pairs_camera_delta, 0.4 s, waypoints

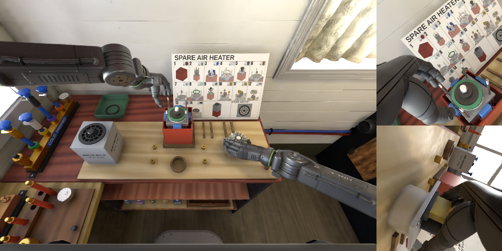R 195 72 647, -19 -45 87, -98 17 -13, 81, tips 13 -10 103, 18 89 104, 3 89 106, -10 90 102, -24 88 86. L -81 -91 541, 21 64 73, -26 76 -59, 43, tips 12 -11 104, 20 -68 105, 5 -67 105, -9 -34 52, -18 -33 47. Base. Head 0 53. Camera 1431, 0 -61 -80

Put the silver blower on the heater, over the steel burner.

R: position x=-1 y=+0 z=+0 rotation rx=+0.0 ry=+0.1 rz=+0.0 thumb thumb_x=+0 thumb_y=+0 thumb_z=+0 index index_x=-1 index_y=+0 index_z=+0 middle middle_x=+0 middle_y=+0 middle_z=+0 ring ring_x=+0 ring_y=+0 ring_z=+0 little little_x=+1 little_y=+0 little_z=+1 | L: position x=-94 y=+14 z=-39 rotation rx=-6.7 ry=+24.8 rz=+5.7 grip=+1 thumb thumb_x=+0 thumb_y=+0 thumb_z=+1 index index_x=+0 index_y=-1 index_z=+0 middle middle_x=+0 middle_y=+0 middle_z=+0 ring ring_x=+0 ring_y=+1 ring_z=+4 little little_x=+1 little_y=+0 little_z=+3
